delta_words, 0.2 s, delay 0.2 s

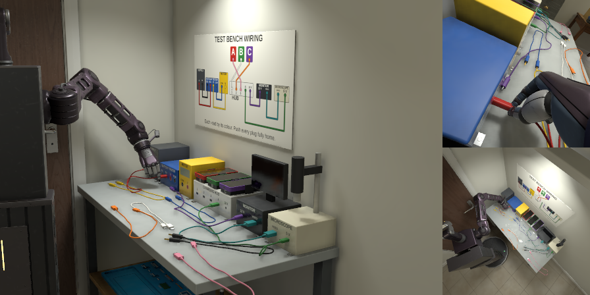R -244 479 1903, 22 95 24, 40 13 -91, 0, tips 12 37 104, 14 47 105, 5 37 56, -8 35 51, -18 34 46. Base. Camera 523, 0 19 98, 100 0 0

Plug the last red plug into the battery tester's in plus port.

R away 1 tipaway 0 open 14t502483500i499508500m500499506r500499504l500499503 B500500500
